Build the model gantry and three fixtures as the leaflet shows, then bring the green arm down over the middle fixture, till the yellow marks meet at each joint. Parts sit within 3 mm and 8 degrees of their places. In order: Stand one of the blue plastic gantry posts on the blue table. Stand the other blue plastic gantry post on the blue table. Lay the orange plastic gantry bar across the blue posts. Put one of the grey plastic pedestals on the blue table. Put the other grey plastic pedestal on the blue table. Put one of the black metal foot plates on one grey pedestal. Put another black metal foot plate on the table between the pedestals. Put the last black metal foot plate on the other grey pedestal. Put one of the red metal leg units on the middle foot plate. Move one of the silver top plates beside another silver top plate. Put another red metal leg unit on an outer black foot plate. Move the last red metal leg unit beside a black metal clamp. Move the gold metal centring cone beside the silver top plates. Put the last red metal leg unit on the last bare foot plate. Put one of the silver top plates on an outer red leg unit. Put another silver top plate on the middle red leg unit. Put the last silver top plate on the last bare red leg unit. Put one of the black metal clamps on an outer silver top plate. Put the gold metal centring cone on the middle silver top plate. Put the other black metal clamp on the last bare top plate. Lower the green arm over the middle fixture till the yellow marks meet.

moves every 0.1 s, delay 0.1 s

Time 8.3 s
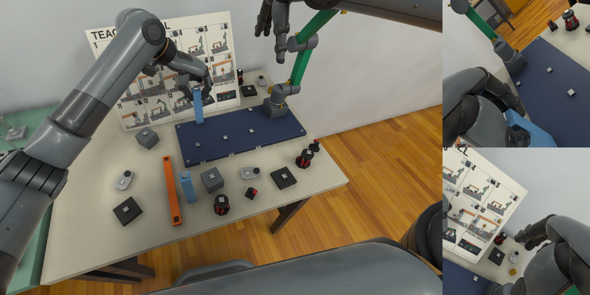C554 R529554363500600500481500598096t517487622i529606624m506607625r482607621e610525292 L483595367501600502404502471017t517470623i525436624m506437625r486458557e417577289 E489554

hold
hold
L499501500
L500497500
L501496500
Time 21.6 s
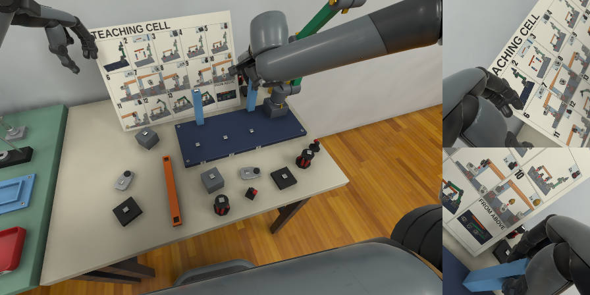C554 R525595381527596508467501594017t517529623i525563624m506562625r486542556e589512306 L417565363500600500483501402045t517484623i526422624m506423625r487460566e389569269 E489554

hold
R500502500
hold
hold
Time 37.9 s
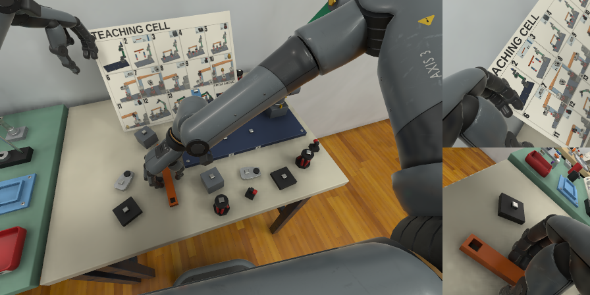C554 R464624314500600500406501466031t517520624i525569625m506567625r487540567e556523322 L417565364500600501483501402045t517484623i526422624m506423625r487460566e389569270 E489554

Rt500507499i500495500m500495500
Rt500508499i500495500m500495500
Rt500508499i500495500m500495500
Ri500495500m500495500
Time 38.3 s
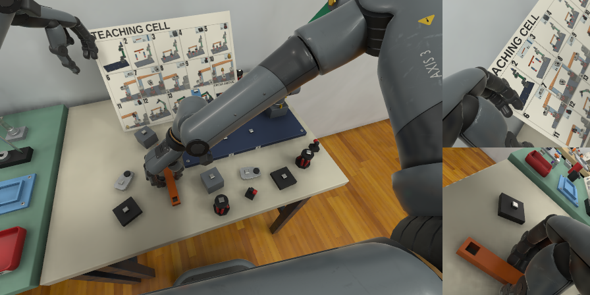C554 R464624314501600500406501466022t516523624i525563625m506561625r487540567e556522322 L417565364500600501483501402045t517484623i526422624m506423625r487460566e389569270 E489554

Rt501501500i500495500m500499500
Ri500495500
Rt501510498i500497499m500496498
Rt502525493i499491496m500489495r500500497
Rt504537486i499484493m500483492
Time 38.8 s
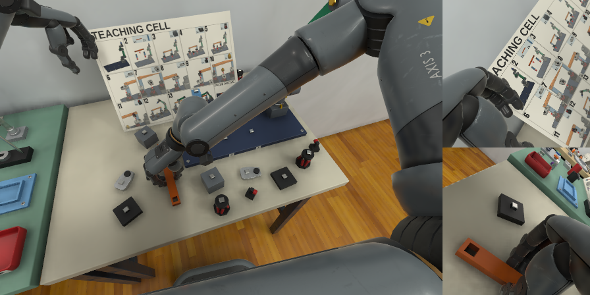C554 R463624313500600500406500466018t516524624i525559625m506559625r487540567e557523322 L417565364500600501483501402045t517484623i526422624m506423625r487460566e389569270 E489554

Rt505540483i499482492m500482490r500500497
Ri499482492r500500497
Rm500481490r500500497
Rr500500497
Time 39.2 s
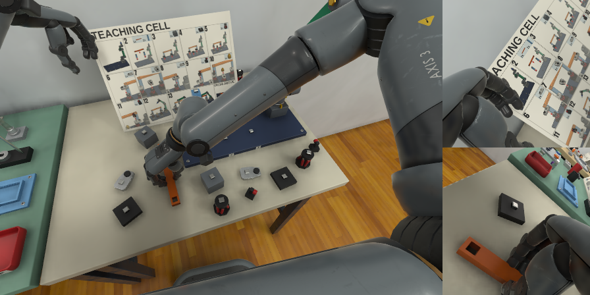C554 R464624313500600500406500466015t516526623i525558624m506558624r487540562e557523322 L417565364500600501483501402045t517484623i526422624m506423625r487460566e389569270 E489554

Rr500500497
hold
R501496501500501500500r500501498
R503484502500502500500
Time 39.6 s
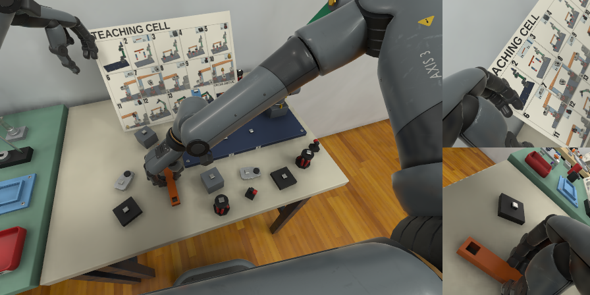C554 R464624313500600500406500466015t516526623i525558624m506558624r487540559e557523322 L417565364500600501483501402045t517484623i526422624m506423625r487460566e389569270 E489554

R510470506500507500500e515475490
R521460511500515500500i498481492r500501498
R528455515500523500500e531455473
R531454516500528500500e542467470
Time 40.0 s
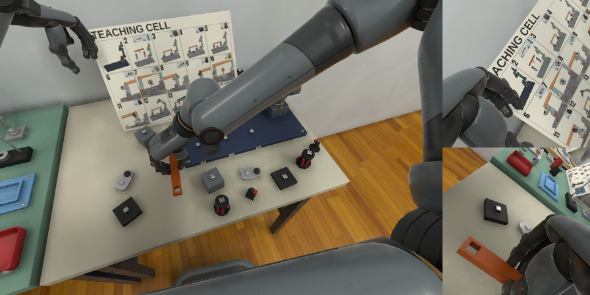C554 R470610317500600500402500482015t516527623i525558624m506559625r487542557e563512317 L417565363500600500483501402045t517484623i526422624m506423625r487460566e389569269 E489554

R530458519500530500500e547484473
R527463523500531500500e543494476
R523469528500532500500
R520475534500532499500
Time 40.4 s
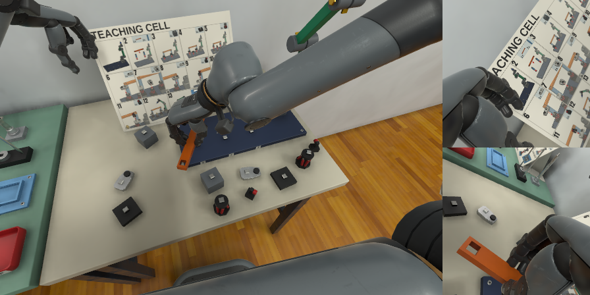C554 R482592326499600501404499527015t516527623i525559625m506559625r487542556e582503305 L417565363500600500483501402045t517484623i526422624m506423625r487460566e389569269 E489554

R516481539499532499500
R513485543500532500500
R513487548500532500500e495498502
R513488551500531500500e489495504
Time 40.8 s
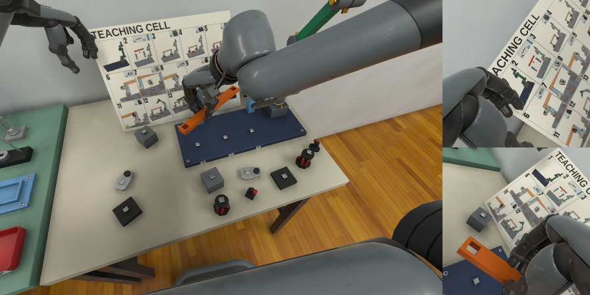C554 R489585344500600500427500569015t516527623i525559625m506559625r487542556e589504301 L417565364500600500483501402045t517484623i526422624m506423625r487460566e389569269 E489554

R512488551501529499500e485495507
R512488550501526499500e484497508
R511489542500520500500e486498507
R508492531500512500500e489499505
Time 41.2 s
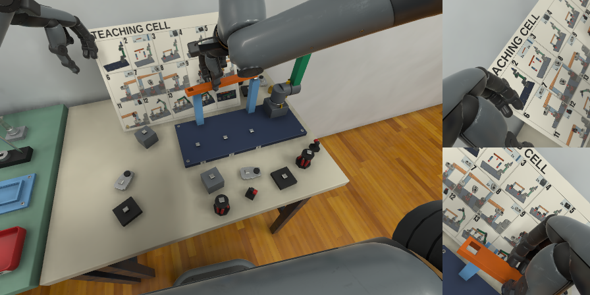C554 R495579365500600500461500592015t516527623i525559625m506559625r487542556e583502304 L417565363500600501483501401045t517484623i526422624m506423625r487460566e389569269 E489554

R504495519501506499500
R502498508501503499500
R500499501
hold
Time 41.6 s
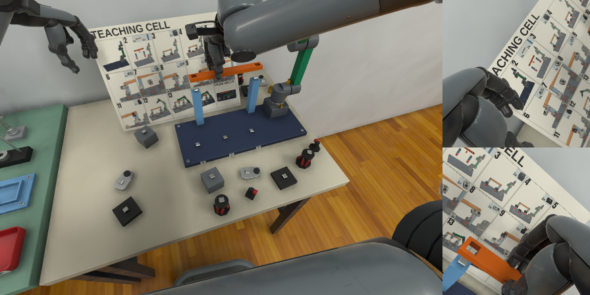C554 R497577372500600500470500595015t516527623i525559625m506559625r487542556e580501305 L417565363500600500483501402045t517484623i526422624m506423625r487460566e389569269 E489554

hold
hold
R500507501
R500515501500500499500
R500517501500501498500
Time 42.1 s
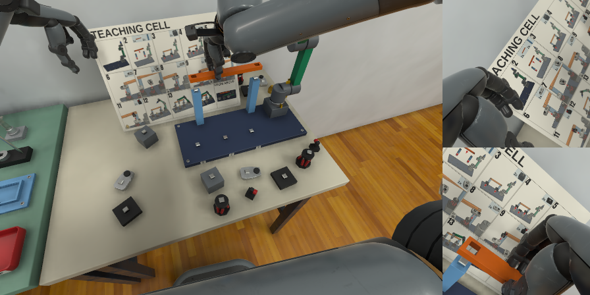C554 R497579372500600500469500595015t516527623i525559625m506559625r487542556e580502306 L417565364500600501483501402045t517484623i526422624m506423625r487460566e389569270 E489554

R500515501
R500510500
R501506499
R501504500
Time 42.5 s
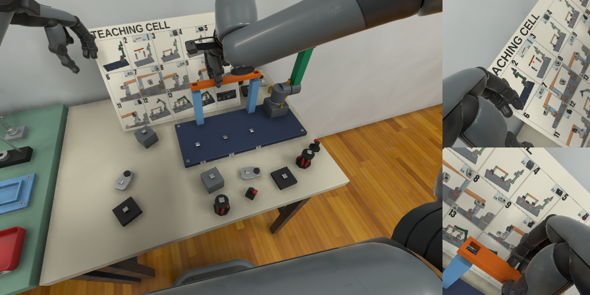C554 R497585373502600500470500595015t516527623i525559625m506559625r487542556e578504308 L417565363500600500483501402045t517484623i526422624m506423625r487460566e389569269 E489554

R500504500
hold
hold
hold
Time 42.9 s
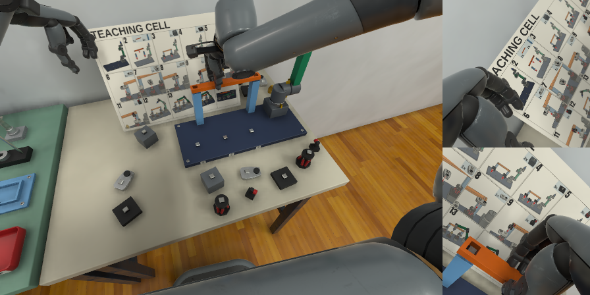C554 R497587373502600500470500595015t516527623i525559625m506559625r487542556e578505308 L417565363500600500483501402045t517484623i526422624m506423625r487460566e389569269 E489554

R500501500
R500503500
R500504500t506538484r500501500
R500503500
R501503499
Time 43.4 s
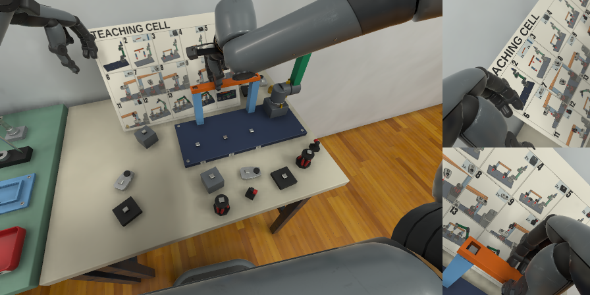C554 R497587373502600501470500595015t516527623i525558625m506559625r486542556e578505309 L417565363500600500483501402045t517484623i526422624m506423625r487460566e389569269 E489554

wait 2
Rt504529490i499485494m500485493
R500502500t501510498i500495498m500495498
Rt500499500i500501500m500501500
Rt500499500
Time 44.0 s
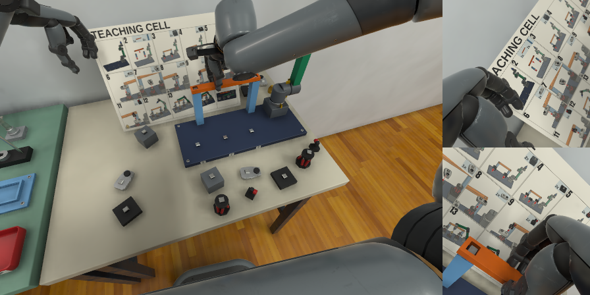C554 R497587373502600501470500595017t516525624i525559625m506559625r486543556e578506309 L417565364500600501483501402045t517484623i526422624m506423625r487460566e389569270 E489554

Rt500499500i500502500m500502500
Rt500499500i500502500m500502500
Rt500496500i501507500m500507500r500499502
Rt501493500i501511500m500512500r500499505
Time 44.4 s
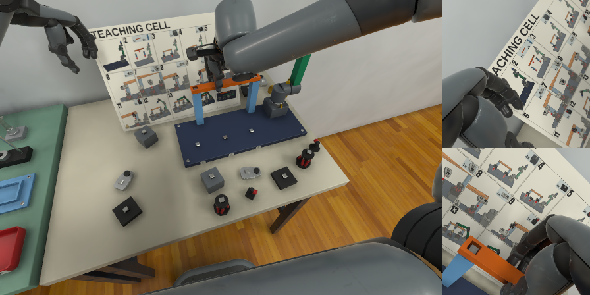C554 R497588373502600500470500595022t516523624i525562625m506562625r486543556e578506309 L417565363500600500483501402045t517484623i526422624m506423625r487460566e389569269 E489554

Rt501496500m500509500r500499505
Rt501500500r500499505
R500498500i500503500m500502500r500499505 L498500499
R497490498t500496500i501507500m500507500r500499504 L489500497500499501500
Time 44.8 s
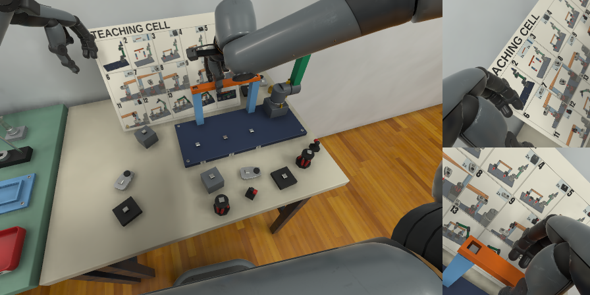C554 R497588373502600500470500595036t517519624i526572625m506572625r487541563e578506309 L417565363500600500483501402045t517484623i526422624m506423625r487460566e389569270 E489554

R490483495500499500500t500490500i501512500m500512500r500499503e495490496 L477499495500497500500
R474492489500495500500t500487500i501513500m500513500e485493502 L467499493500495500500
R459507484500491500500e476500510 L461499492500495500500
R451518481500488500500e471506514 L466500493500496500500
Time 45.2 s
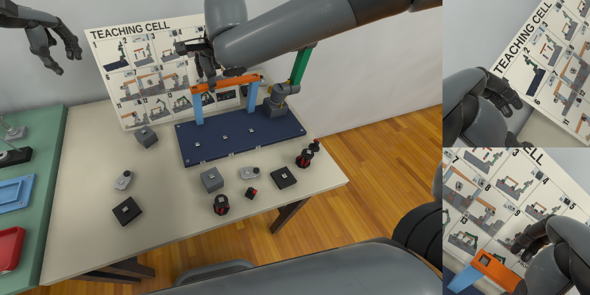C554 R489584370502600500466500594059t517509624i527585625m506585625r487540566e575503309 L406565361500600500488500401045t517484623i526422624m506423625r487460566e386568266 E489554

R449520480500485501500e469509514 L476500495499497500500
R449520479500483501500e468511513 L489500498
R449519479500482501500e466512512 L497499499
R448520479499483501500e465514511
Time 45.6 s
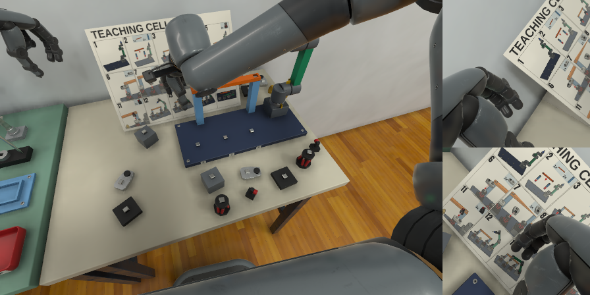C554 R467593361502600501445501584064t517506624i527587625m506587625r487540566e561507315 L397565359500600500491500400045t517484623i526422624m506423625r487460566e384568262 E489554

R448520479499484502500e464517509
R453519481500486502500e466517506
R461519484500489501500
R476519490500493501500
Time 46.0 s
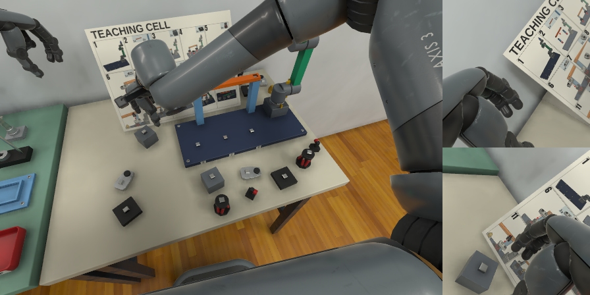C554 R446602352501600500428501569064t517506624i527587625m506587625r487540566e546513318 L397565359500600500491500400045t517484623i526422624m506423625r487460566e384568262 E489554

R490518495500496501500
R498511499
hold
hold
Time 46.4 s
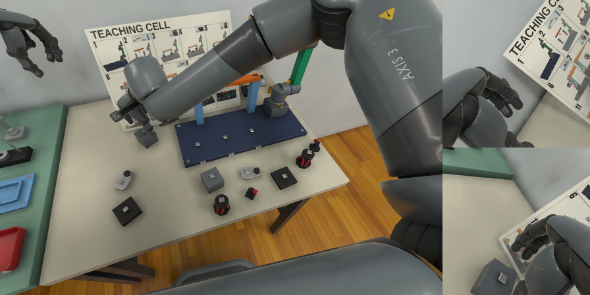C554 R441608350500600500424501565064t517506624i527587625m506587625r487540566e540519320 L397565359500600500491500400045t517484623i526422624m506423625r487460566e384568262 E489554

hold
R498507500
R497515500
R498520499
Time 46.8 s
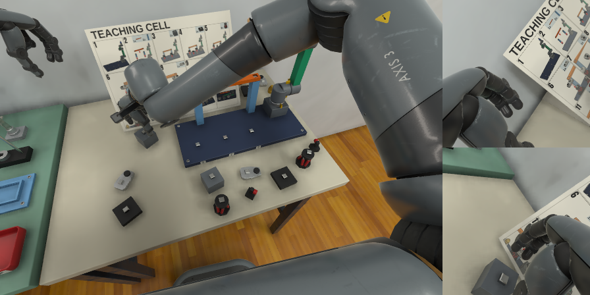C554 R441610350500600500424500566064t517506624i527587625m506587625r487540566e540520320 L397565359500600500491500400045t517484623i526422624m506423625r487460566e384568262 E489554

R499520499
R500518500e497511502
R501513500
R500506500
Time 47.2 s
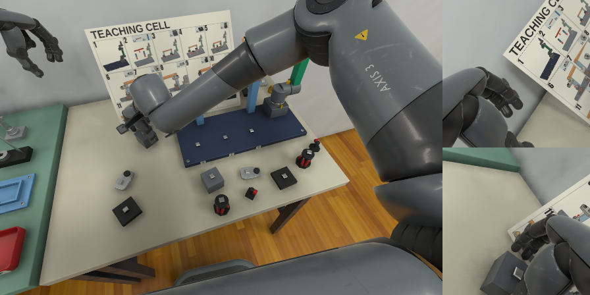C554 R440618350500600500424500565064t517506624i527587625m506587625r487540566e538526321 L397565359500600500491500400045t517484623i526422624m506423625r487460566e384568262 E489554

R500502500
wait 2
Rt500503500i500497500m500497500
Rt500506500i500495500m500495500
Rm500495500
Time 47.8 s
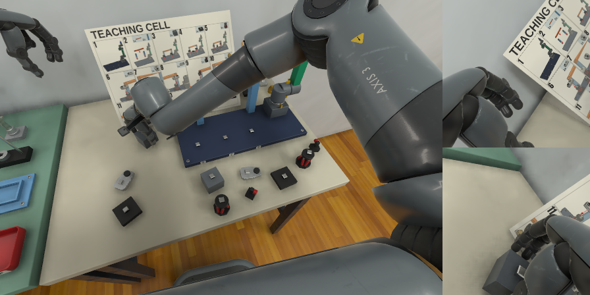C554 R440619350500600500424500566063t517506624i527586625m506586625r487540566e538527322 L397565359500600500491500400045t517484623i526422624m506423625r487460566e384568262 E489554

Rt500505500i500495500m500495500
Rt500504500i500495500m500494500
Rt500504500i500495500m500494500
Rt500504500i500495500m500494500
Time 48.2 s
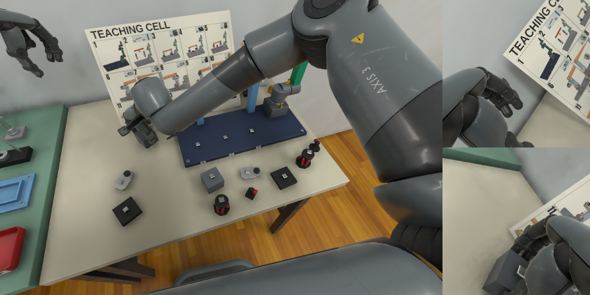C554 R440619350500600500424500566050t517513624i527580625m506579625r487540566e538527322 L397565359500600500491500400045t517484623i526422624m506423625r487460566e384568262 E489554

Rt500499500i500495500m500494500
Ri500495500m500499499
Rt500508499i500497499m500496498
Rt502526496i499492499m500490497r500500498
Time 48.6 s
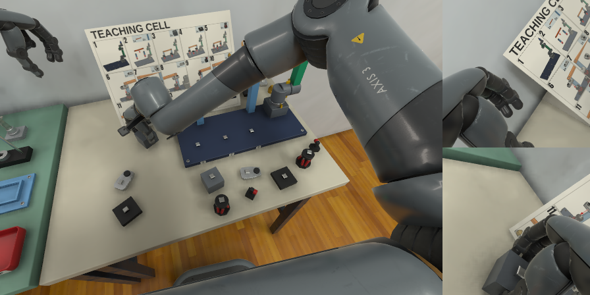C554 R440619350500600500424500566046t517512624i526575625m506575625r487540566e538527321 L397565359500600500491500400045t517484623i526422624m506423625r487460566e384568262 E489554

Rt503539490i499486497m500484495r500500497
Rt504539488i499482496m500482494r500500497
Rt504539487i498479495m500479493r500500497
Rr500500497
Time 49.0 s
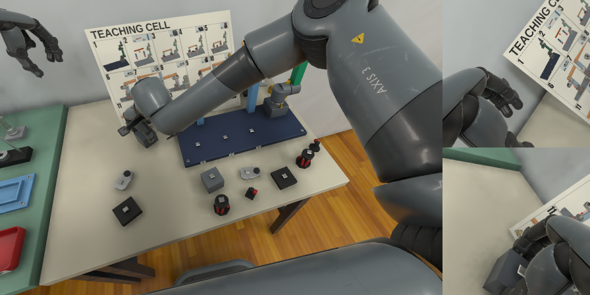C554 R440619350500600500424500566042t516517624i526575625m506575625r487540564e538527322 L397565359500600500491500400045t517484623i526422624m506423625r487460566e384568262 E489554

Rr500500497
Rr500500497
R501498500
R503490500r500501498
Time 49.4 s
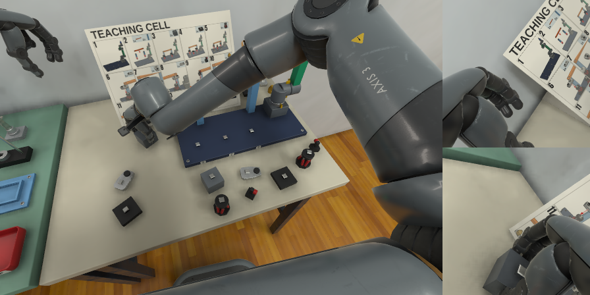C554 R440619350500600500424500566041t516517623i526575625m506575625r487540560e538527322 L397565359500600500491500400045t517484623i526422624m506423625r487460566e384568262 E489554

R508482499500501500500
R522481497500506500500
R537484495500511500500r500501499e532484499
R546486494500515500500e537483497 L501499500
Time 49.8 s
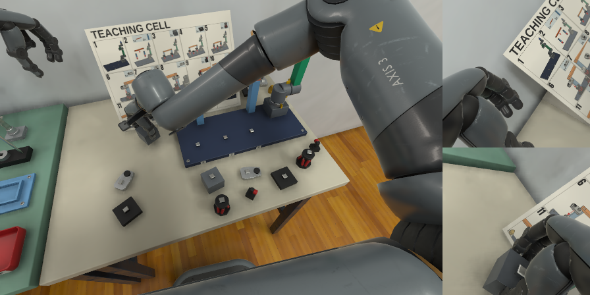C554 R445613350500600500427500568041t516517623i526575625m506575625r487541558e543523321 L397565359500600500491500400045t517484623i526422624m506423625r487460566e384568262 E489554

R551488493500519500500e539485495
R553489492500521499500r500501499
R553489493500521499500
R547490494500517499500
